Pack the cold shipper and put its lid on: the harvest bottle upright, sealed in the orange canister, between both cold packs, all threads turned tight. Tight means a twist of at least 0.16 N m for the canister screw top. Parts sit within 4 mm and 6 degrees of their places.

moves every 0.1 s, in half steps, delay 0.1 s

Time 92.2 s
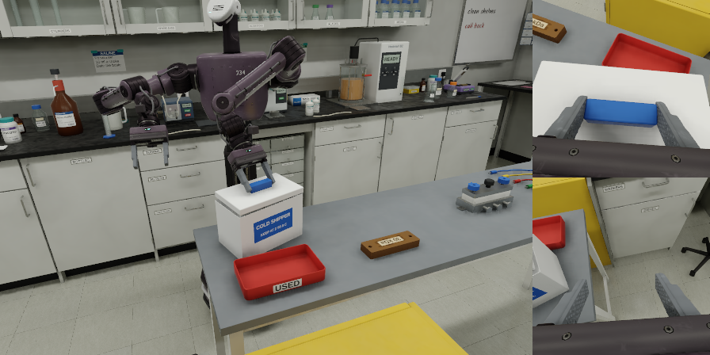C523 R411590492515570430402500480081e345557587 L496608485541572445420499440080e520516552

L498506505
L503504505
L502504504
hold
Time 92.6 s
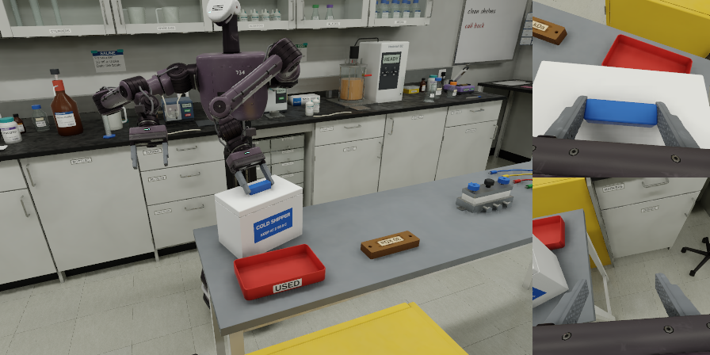C523 R411590492515570430402501480081e345557587 L495609485543571444420500440080e519517551

hold
hold
L501498502500500500500
hold
hold
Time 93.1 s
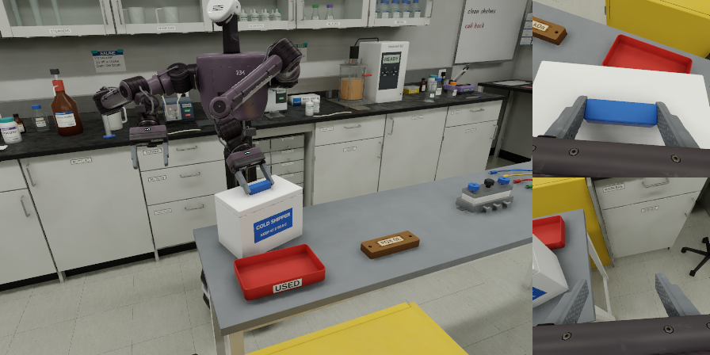C523 R411591492515570430402500480081e345557587 L495609485543571444420500440080e519517551

hold
L504500503500500500522
hold
hold
hold
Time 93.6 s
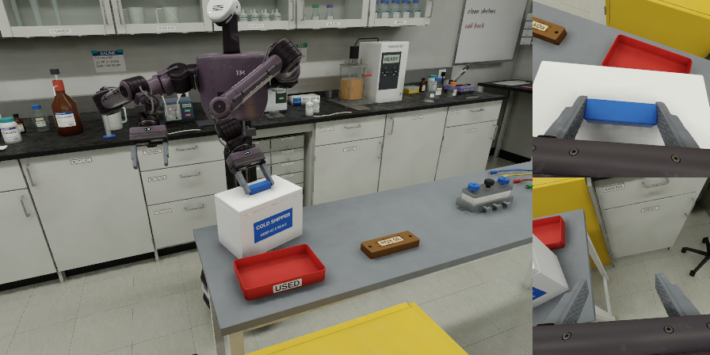C523 R411590492515570430402501480081e345557587 L495609485543571444420500440091e519517551

L502498504
hold
hold
L497486508
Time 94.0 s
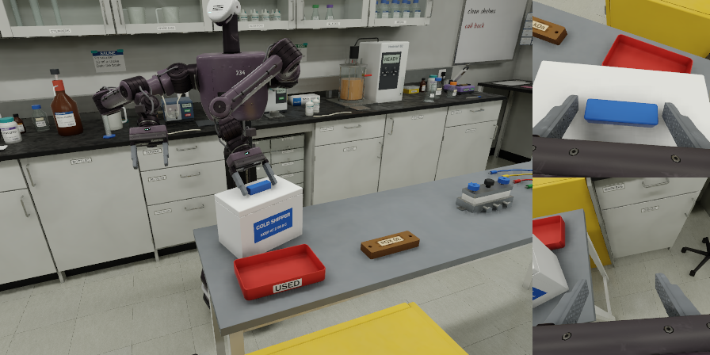C523 R411590492515570430402501480081e345557587 L495609485543571444420500440102e519517551

L494468514
L493446526e495456516
L494430541e492432529
L500426556e490418541
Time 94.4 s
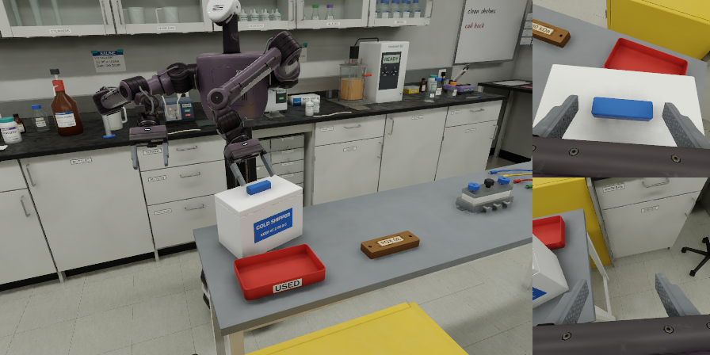C523 R411591492515570430402501480081e345557587 L494599490542571443420500440102e518507555

L508432563e494418548
L512446554e498436544
L512464541e496454536
L508482523e493474522
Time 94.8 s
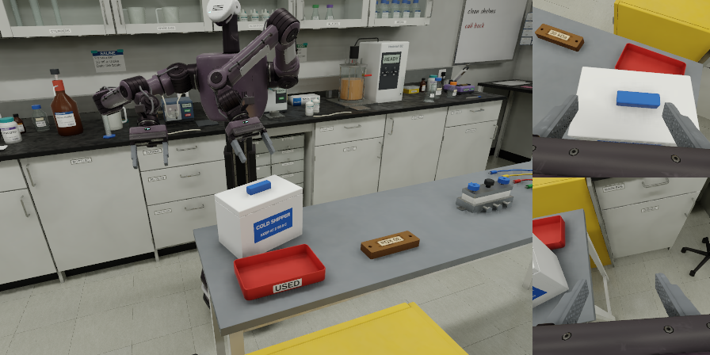C523 R411590492515570430402500480081e345557587 L495587502542571443420500440102e518492565

L505494509e495492507
hold
hold
L502498504
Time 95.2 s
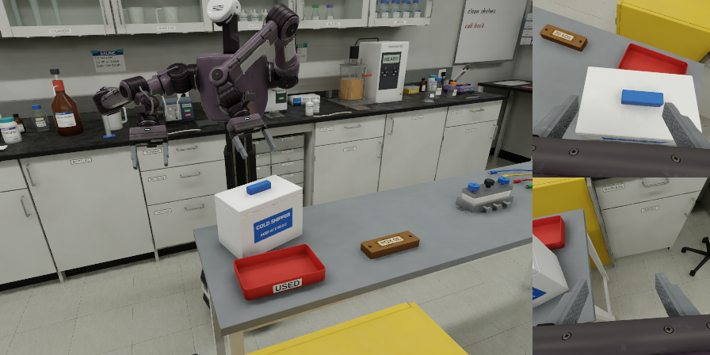C523 R411591492515570430402501480081e345557587 L495586502543571444420500440102e517491566

hold
hold
hold
hold
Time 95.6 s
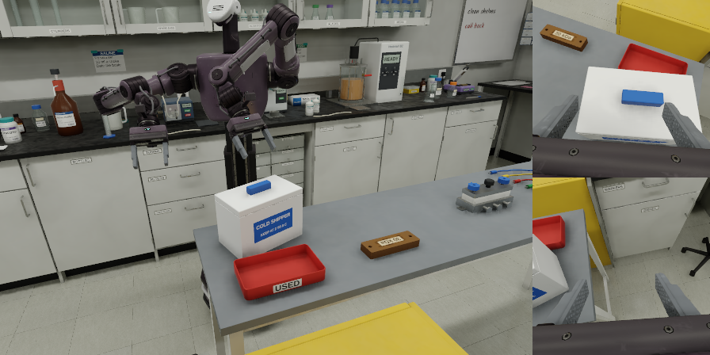C523 R411590492515570430402500480081e345557587 L495586502543571444420500440102e517491566

hold
hold
hold
hold
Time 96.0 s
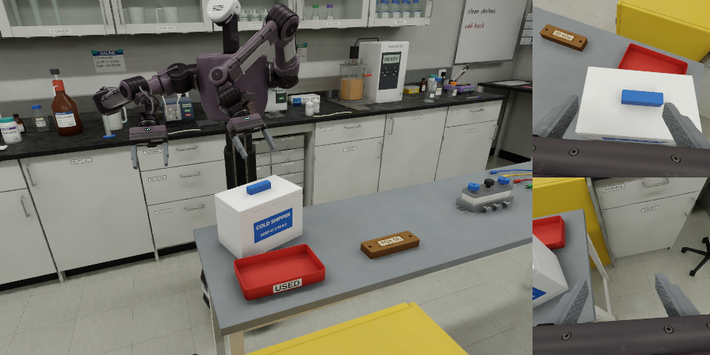C523 R411591492515570430402501480081e345557587 L495586502543571444420500440102e517491566

hold
hold
hold
hold
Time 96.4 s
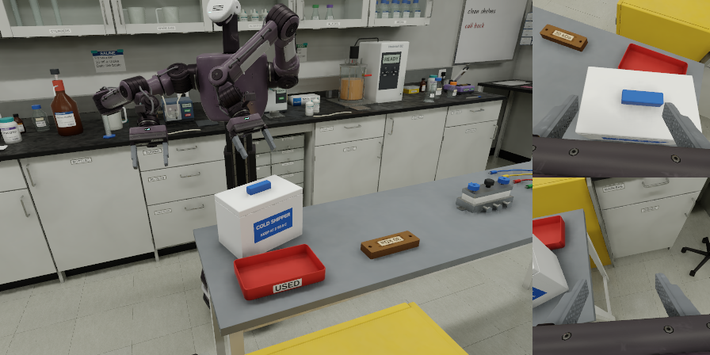C523 R411590492515570430402501480081e345557587 L495586502543571444420500440102e517491566

done
